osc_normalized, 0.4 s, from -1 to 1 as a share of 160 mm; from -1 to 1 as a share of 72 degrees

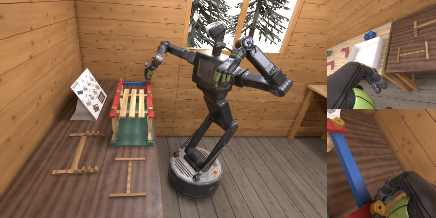R 350 -403 222, -4 -1 -100, 19 -98 0, 19, tips 13 29 124, 23 63 126, 6 64 125, -10 43 56, -22 42 51. L 364 401 480, 1 1 -100, -99 -17 -1, 33, tips 16 -23 124, 24 -71 126, 7 -71 125, -10 -40 66, -21 -39 60. Base. Camera 1077 1041 831, -47 -74 -48, -87 50 7

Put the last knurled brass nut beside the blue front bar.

[0.001, -0.002, 0.000, -0.012, 0.003, -0.486, 0.51, -0.010, -0.099, 0.020, 0.008, 0.059, 0.011, 0.001, 0.052, 0.013, 0.000, 0.000, 0.000, 0.000, 0.000, 0.000, 0.000, 0.000, 0.000, 0.000, 0.000, 0.000, 0.32, 0.000, 0.000, 0.000, 0.000, 0.000, 0.000, 0.000, 0.000, 0.000, 0.000, 0.000, 0.000, 0.000, 0.000, 0.000, 0.000, 0.000, 0.000]
